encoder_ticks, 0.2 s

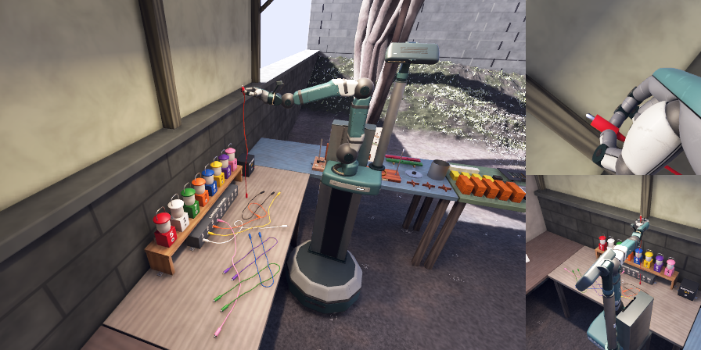R joints 75 -8 116 -24 91, 240 -541 1478, 79 -61 10, -62 -79 4, 0, tips 20 36 106, 19 57 108, 6 46 62. Torso joints 688. Base. Camera 1379 41 1752, -80 -32 -51, -38 92 2
2901,1956,3367,1777,3088,0,20,36,106,19,57,108,6,46,62,688,0,0,2048

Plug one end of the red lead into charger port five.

2901,1956,3367,1777,3087,0,21,49,98,21,43,99,6,46,62,688,0,0,2048
